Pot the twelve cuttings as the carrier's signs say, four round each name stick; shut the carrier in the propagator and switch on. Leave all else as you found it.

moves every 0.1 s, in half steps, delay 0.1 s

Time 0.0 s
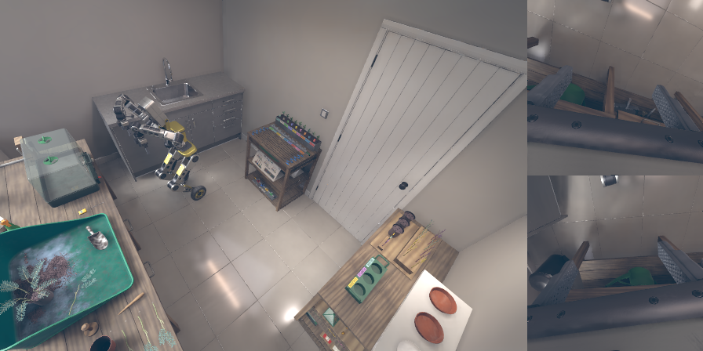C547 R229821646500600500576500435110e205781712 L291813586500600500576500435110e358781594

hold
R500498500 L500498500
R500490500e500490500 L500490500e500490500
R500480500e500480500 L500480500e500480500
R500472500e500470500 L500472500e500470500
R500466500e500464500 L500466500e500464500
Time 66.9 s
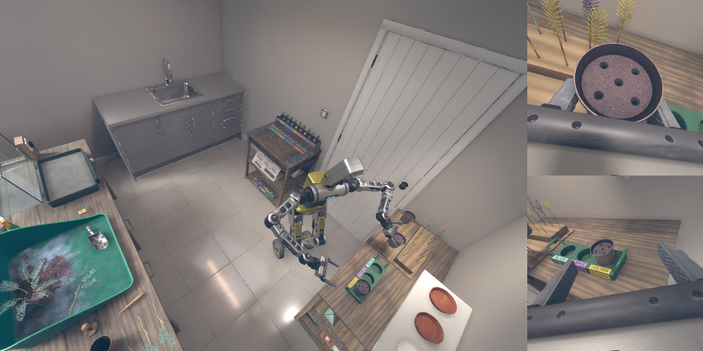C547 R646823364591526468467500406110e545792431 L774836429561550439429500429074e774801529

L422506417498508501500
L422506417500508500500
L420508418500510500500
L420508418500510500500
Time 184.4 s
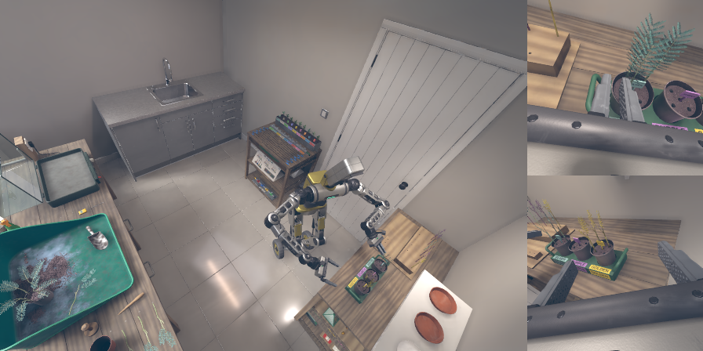C547 R645823364591526468467500406110e545792431 L749843412557544431423500436013e767823502

L616498493500484500500
L616498495500484500500
L616496495499484498500
L610500491499486498500
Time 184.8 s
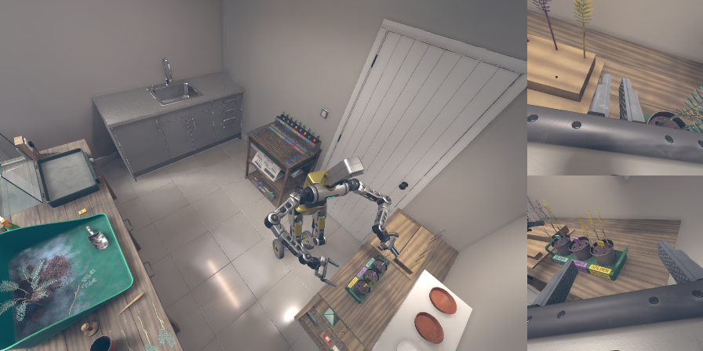C547 R645823364591526468467500406110e545792431 L773842410565543438431500427013e770819509

L602508486500488500500
L588514478500492500500
L573520471500494500500
L557522469
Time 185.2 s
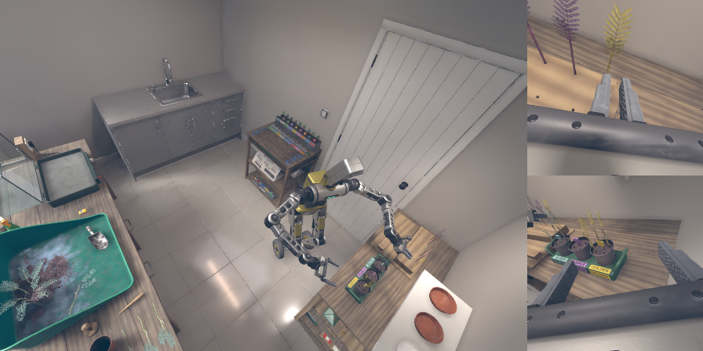C547 R645823364591526468467500406110e545792431 L795843407571543444438500422013e770818509

L542522470
L529520476
L521514481
L513508489
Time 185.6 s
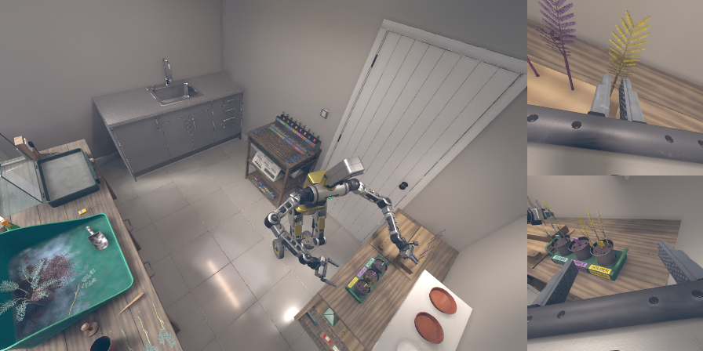C547 R645823364591526468467500406110e545792431 L806848401572543445439500421013e768819503

L505504496
hold
hold
hold
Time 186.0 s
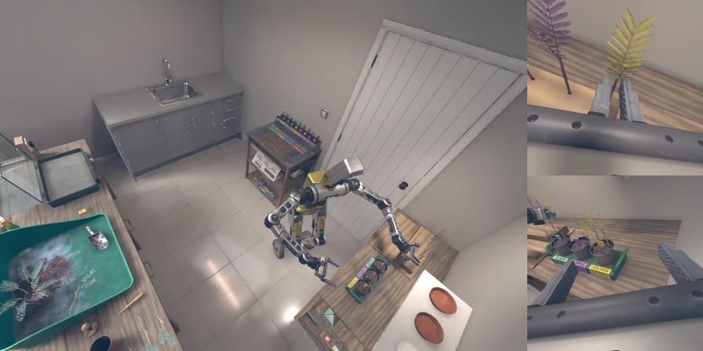C547 R645823364591526468467500406110e545792431 L807849400572543445439500421013e768820502

hold
L500500500500500500493
hold
hold
hold
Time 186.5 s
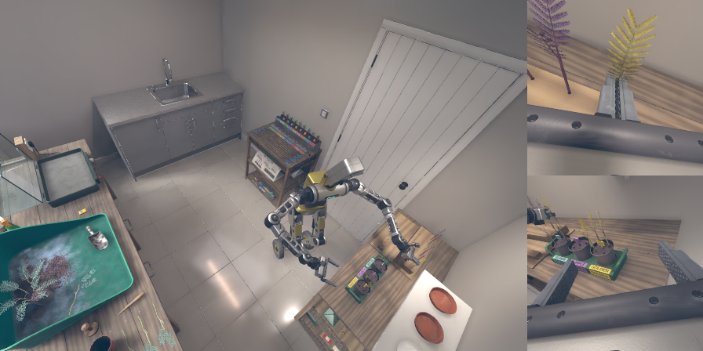C547 R645823364591526468467500406110e545792431 L807849400572543445439500421003e768820502

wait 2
L500498500
L500488500
L500472500
L500452500
L500436500
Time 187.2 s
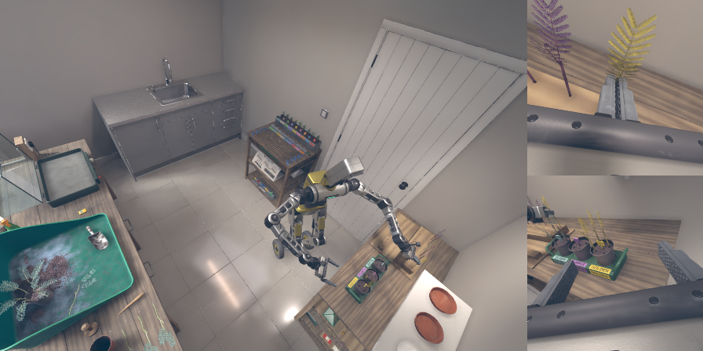C547 R645823364591526468467500406110e545792431 L807845400572543445439500421004e768819502

L496422501
L490414502
L470416505500502500500e509468505
L448424510500506500500e509468507
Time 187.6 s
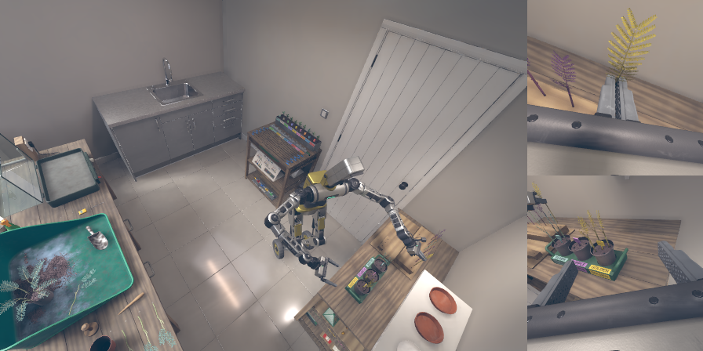C547 R645823364591526468467500406110e545792431 L806828400572543445439500421003e770814502

L425446517500508500500
L406470522500508500500
L396488524500508500500
L397496521501510502500
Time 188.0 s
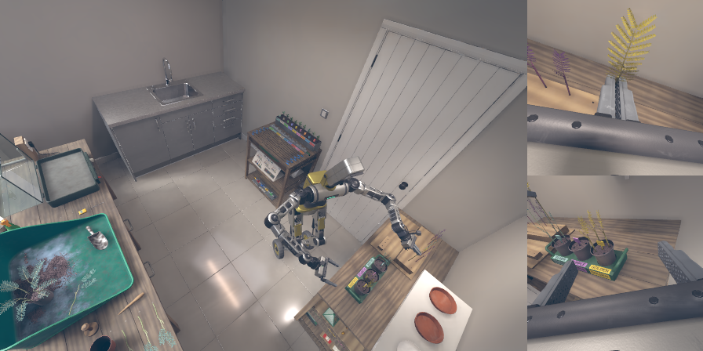C547 R645823364591526468467500406110e545792431 L788818404568543441434500425003e771809504

L434500513
L475502503
L497504499500500500500
hold
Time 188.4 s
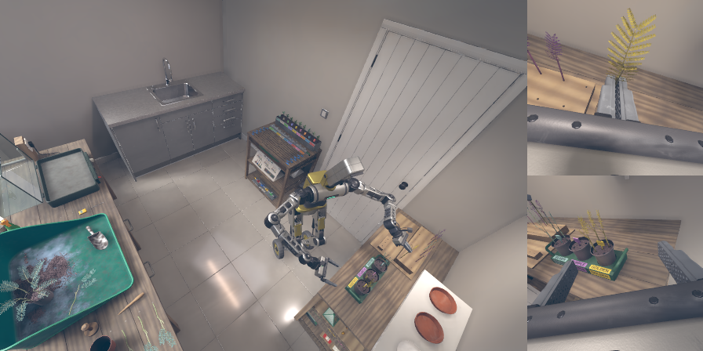C547 R645823364591526468467500406110e545792431 L777818407566543438432500427003e771810504

hold
L488500503
L472500507500502500500
L444500511500506500500
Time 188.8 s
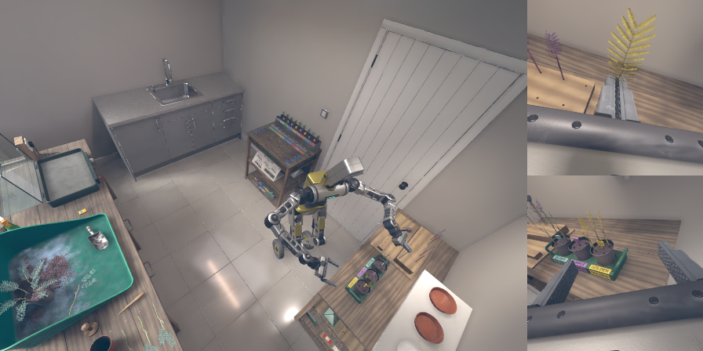C547 R645823364591526468467500406110e545792431 L775818407566543438431500427003e771810504

L423500517500508500500
L405500520500508500500
L396500520501508502500
L392500508501508502500
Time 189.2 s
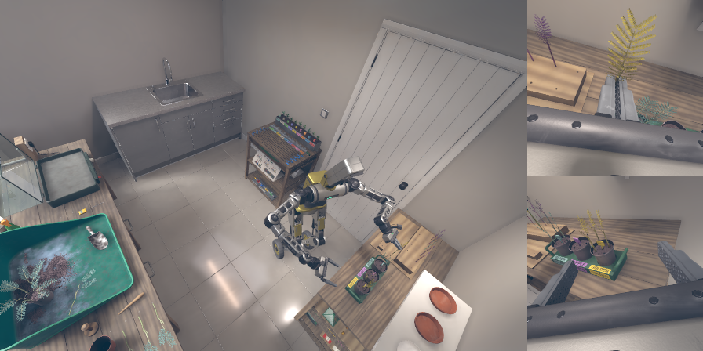C547 R645823364591526468467500406110e545792431 L758818411562543434427500431003e770811501

L392500493500506500500
L397500472502504499500
L404500454
L410500441500502500500
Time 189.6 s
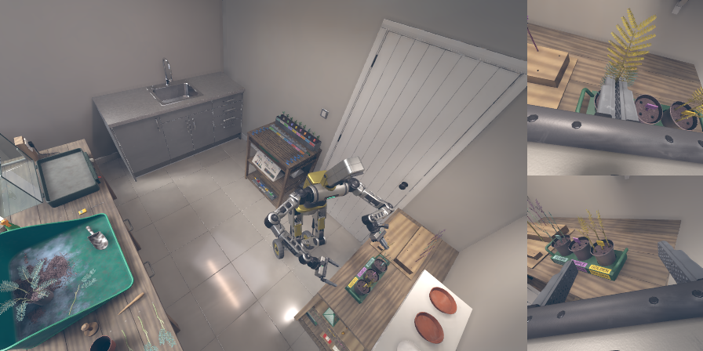C547 R645823364591526468467500406110e545792431 L735818408559544432425500434003e762813486

L415500432
L418500429
L418500429500500500500
L418500429
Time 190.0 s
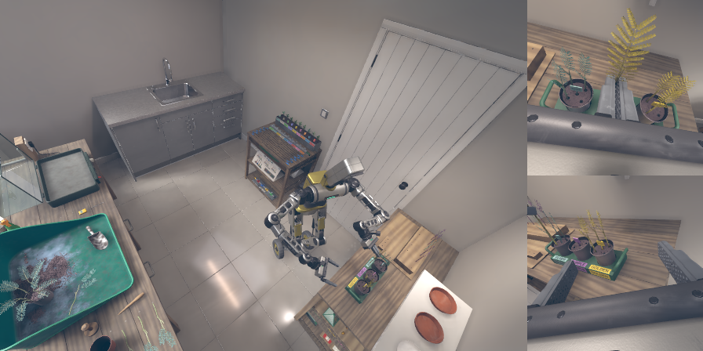C547 R645823364591526468467500406110e545792431 L717818394559544432425500434003e747813468

L418500429
L418500427500500500500
L420500428
L433500434498500501500
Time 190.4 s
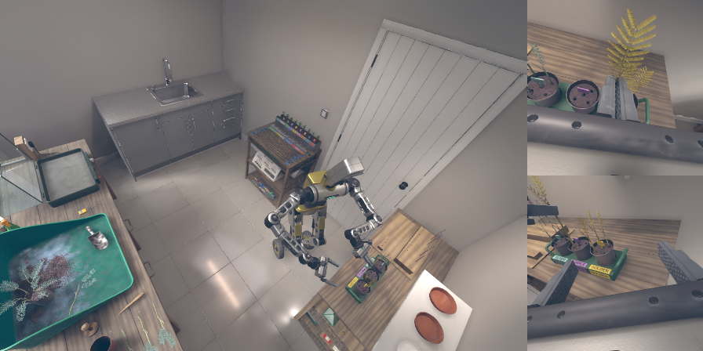C547 R645823364591526468467500406110e545792431 L699818379560544433425501434003e728811456

L455500440
L491502444
L520508447
L530524460
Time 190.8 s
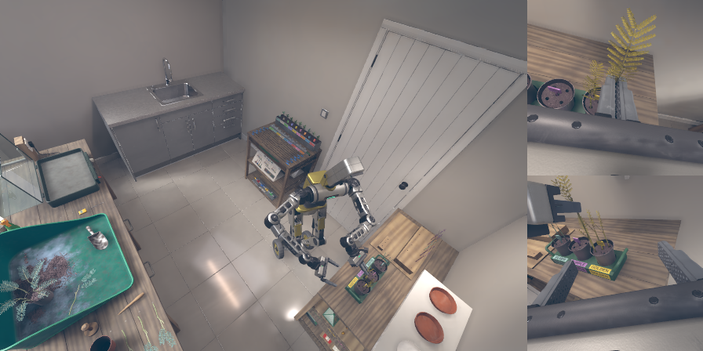C547 R645823364591526468467500406110e545792431 L692818366560543433425500433003e712807451

L521538477
L511538489
L503526497
hold
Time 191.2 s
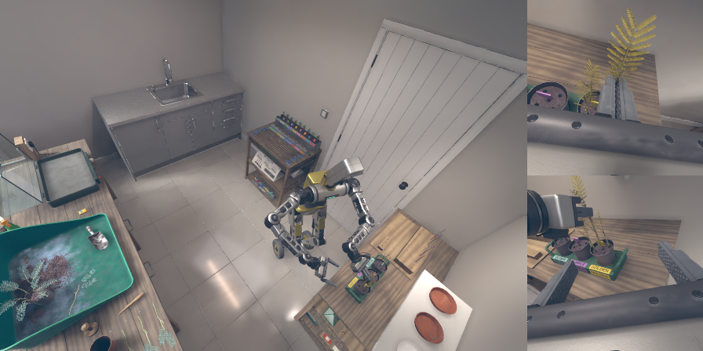C547 R645823364591526468467500406110e545792431 L695825362560543433425500434003e712809451

L500504500
hold
hold
L501508502
L501518502
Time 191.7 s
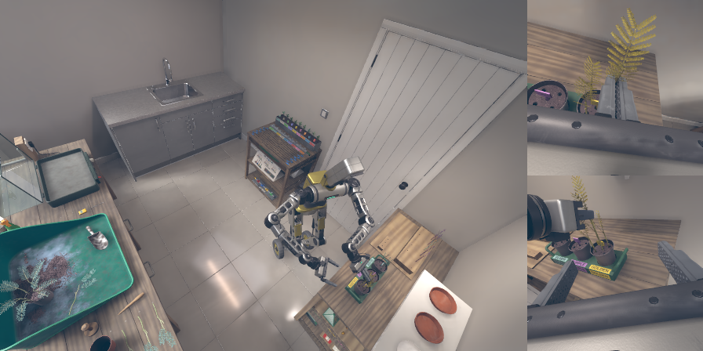C547 R645823364591526468467500406110e545792431 L695826362560544432425500434003e712810451

L501524502
L500528500
L500534500
L500538500
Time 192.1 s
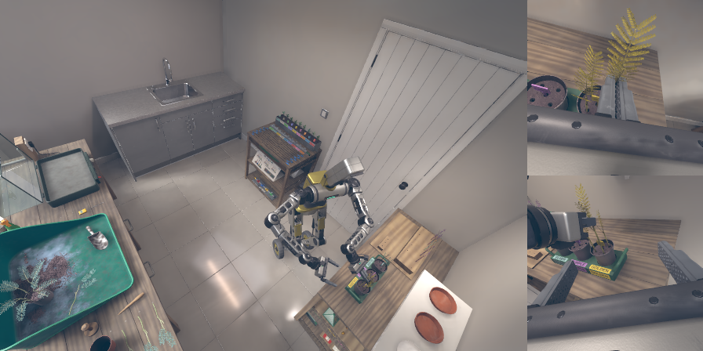C547 R645823364591526468467500406110e545792431 L695832362560544433425500434003e712813452

L500546500
L500552500
L500550500
L500546500
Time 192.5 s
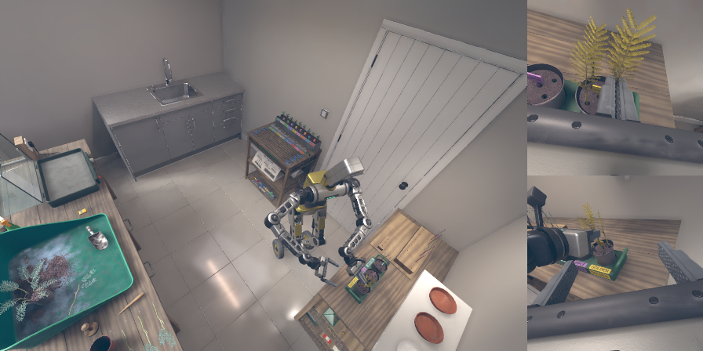C547 R645823364591526468467500406110e545792431 L696842362560544433425500434003e711817453

L498534501
L500522500
L500510500
L500504500
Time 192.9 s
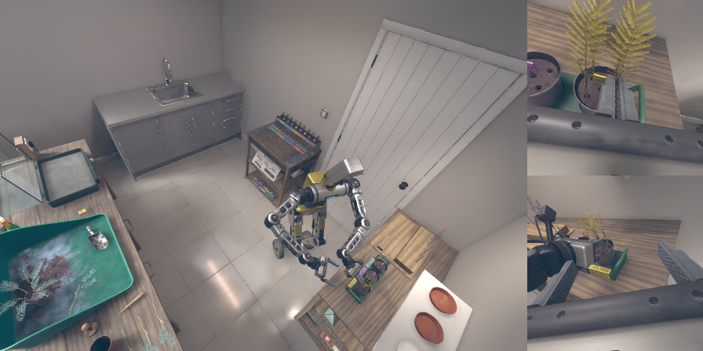C547 R645823364591526468467500406110e545792431 L696848362560543432425500434003e710821453

hold
hold
L500500500500500500510
hold
hold
